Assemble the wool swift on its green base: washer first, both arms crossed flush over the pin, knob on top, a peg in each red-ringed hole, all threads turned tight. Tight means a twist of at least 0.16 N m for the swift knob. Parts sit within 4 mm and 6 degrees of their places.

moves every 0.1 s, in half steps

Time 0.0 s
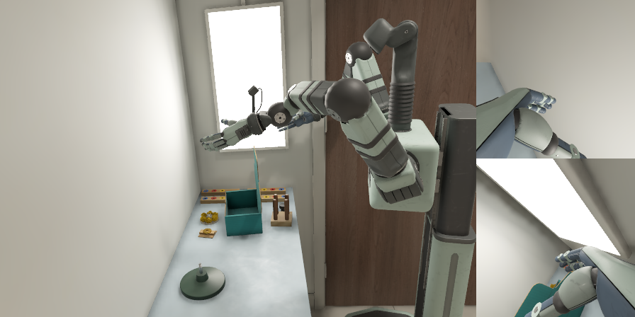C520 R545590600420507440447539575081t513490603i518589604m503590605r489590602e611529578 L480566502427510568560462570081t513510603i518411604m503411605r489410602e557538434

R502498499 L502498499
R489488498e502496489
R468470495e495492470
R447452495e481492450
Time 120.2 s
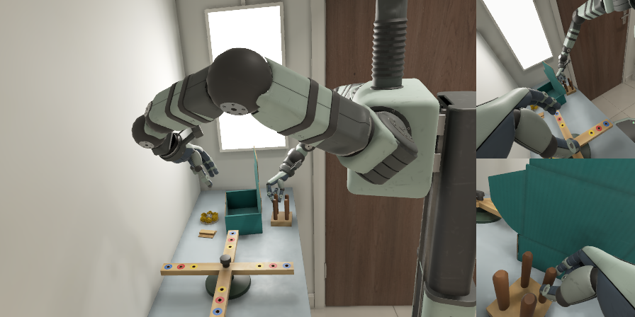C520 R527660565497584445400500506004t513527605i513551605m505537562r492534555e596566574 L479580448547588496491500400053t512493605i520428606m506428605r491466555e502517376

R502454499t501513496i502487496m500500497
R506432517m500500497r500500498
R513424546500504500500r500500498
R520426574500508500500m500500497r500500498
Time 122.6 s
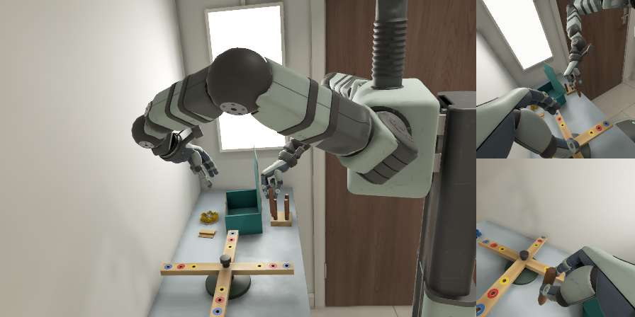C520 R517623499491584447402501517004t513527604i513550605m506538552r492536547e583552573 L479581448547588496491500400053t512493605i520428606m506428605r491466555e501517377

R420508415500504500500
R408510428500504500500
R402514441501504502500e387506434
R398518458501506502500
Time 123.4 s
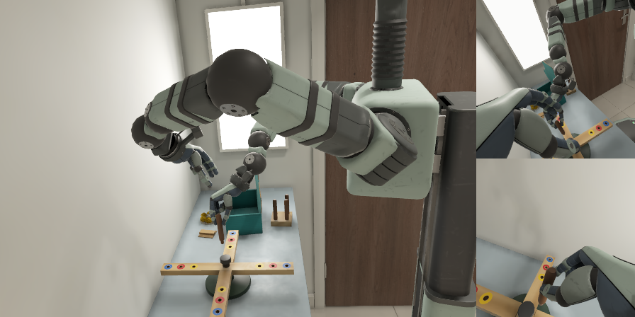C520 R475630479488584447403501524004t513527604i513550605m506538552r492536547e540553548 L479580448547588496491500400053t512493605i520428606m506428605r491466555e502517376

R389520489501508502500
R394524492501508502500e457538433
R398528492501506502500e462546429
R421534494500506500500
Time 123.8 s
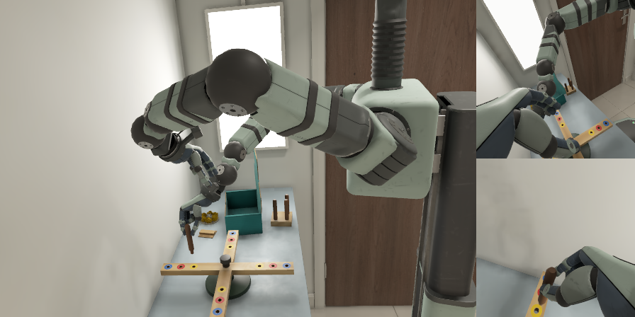C520 R454634476485584448404501528004t513527604i513550605m506538552r492536547e531560534 L478580448547588496491500400053t512493605i520428606m506428605r491466555e502517376

R452542499
R481536501501502502500
R497518503
hold
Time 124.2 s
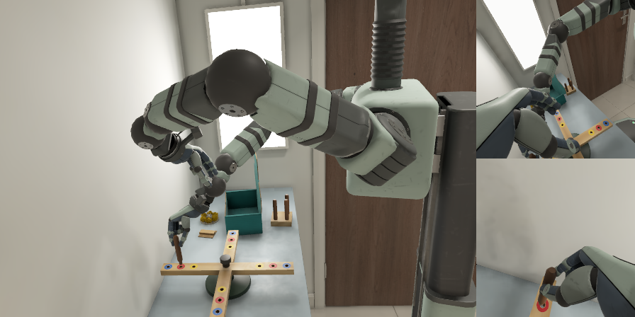C520 R445642475484584448405501530004t513527604i513550605m506538552r492536547e528566527 L478581448547588496491500400053t512493605i520428606m506428605r491466555e502517376

R503498503
hold
hold
hold
R503498503
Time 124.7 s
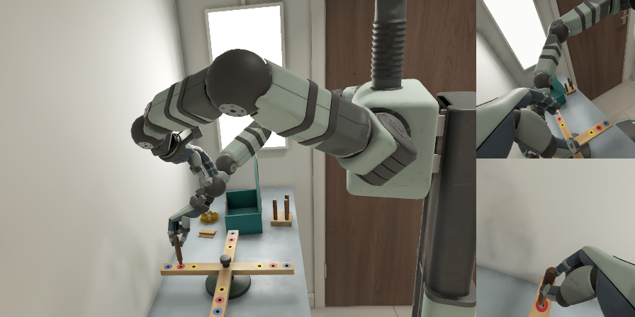C520 R445642476484584448405500530004t513527604i513550605m506538552r492536547e528566527 L478581448547588496491500400053t512493605i520428606m506428605r491466555e502517376

hold
hold
hold
R503500503
R503502507499500503500
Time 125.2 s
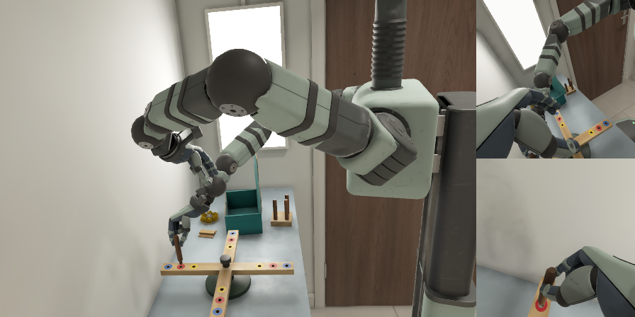C520 R445642476484584448405500530004t513527604i513550605m506538552r492536547e528566527 L479581448547588496491500400053t512493605i520428606m506428605r491466555e502517376

R503506507497500503500
R504508505
R503508503
R503508501
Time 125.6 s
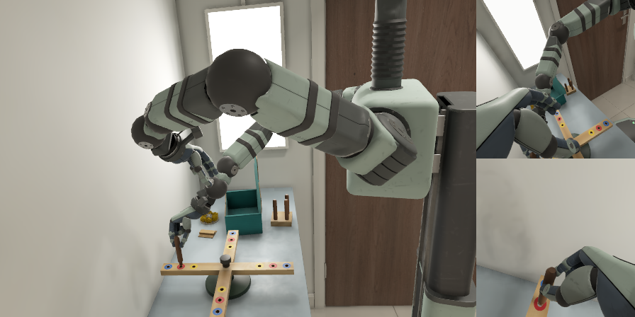C520 R445644477483583447405499530004t513527604i513550605m506538552r492536547e529568528 L479581448547588496491500400053t512493605i520428606m506428605r491466555e502517376

R504510500
R504510500
R503508501
R503508501
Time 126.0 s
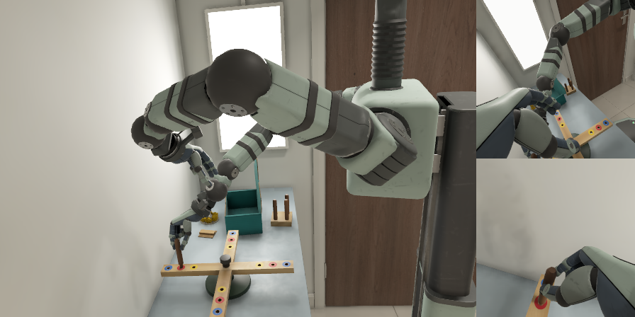C520 R445646477483583447405499530004t513527604i513550605m506538552r492536547e529570527 L479581448547588496491500400053t512493605i520428606m506428605r491466555e502517376

R503510501
R503510501
R503506501
R504498500
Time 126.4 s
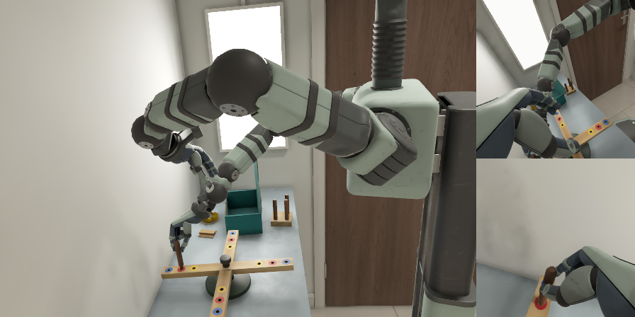C520 R445648477482583447405499530004t513527604i513550605m506538552r492536547e529571527 L479580448547588496491500400053t512493605i520428606m506428605r491466555e502517376

R504496500
hold
hold
hold
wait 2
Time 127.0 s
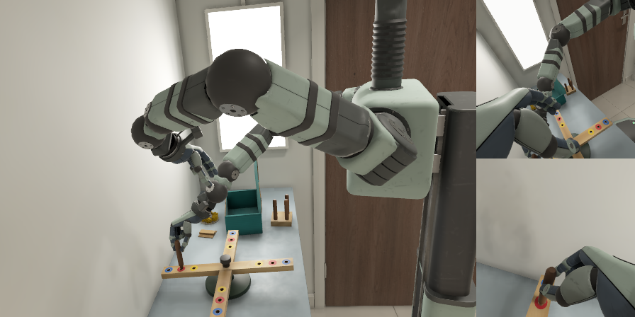C520 R445647477483583447405499530004t513527604i513550605m506538552r492536547e529570527 L479581448547588496491500400053t512493605i520428606m506428605r491466555e502517376

R503494501
R503490501
R503486501
R503486501
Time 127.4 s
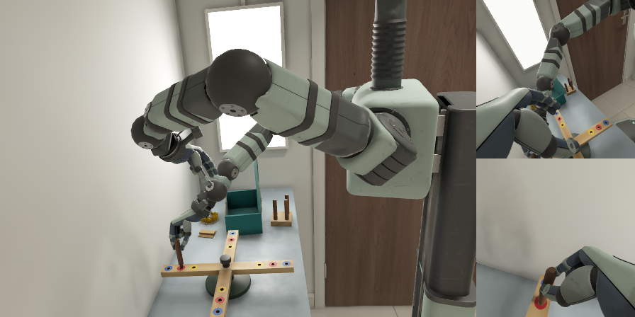C520 R445646477483583447405499530004t513527604i513550605m506538552r492536547e529569527 L478581448547588496491500400053t512493605i520428606m506428605r491466555e502517376

R503486501501500502500
R503488501
R503488501
R504488500
